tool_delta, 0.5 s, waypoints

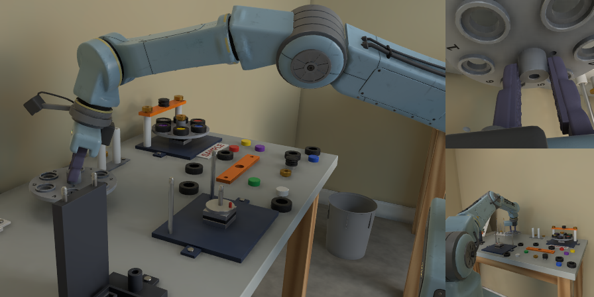R -242 300 738, -31 95 -7, 27 2 -96, 23. Base. Camera 367, 2 32 95, 100 -5 0

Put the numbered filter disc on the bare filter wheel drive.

R545553403479500437490 B500500500
